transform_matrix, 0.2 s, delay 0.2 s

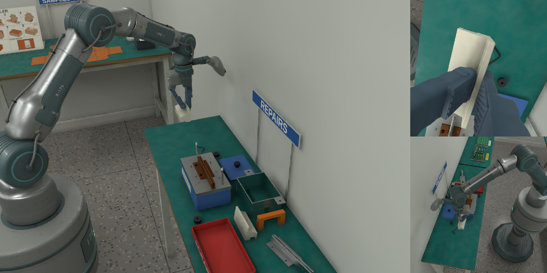R 515 430 206, 1 -1 -100, 99 17 1, 5. Base. Camera 438 -901 898, 9 84 -53, 99 -13 -3
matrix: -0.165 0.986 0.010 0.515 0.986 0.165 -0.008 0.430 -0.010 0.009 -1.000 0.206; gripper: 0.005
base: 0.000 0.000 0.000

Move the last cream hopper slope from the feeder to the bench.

matrix: -0.166 0.986 0.010 0.487 0.986 0.166 -0.002 0.518 -0.003 0.010 -1.000 0.176; gripper: 0.000
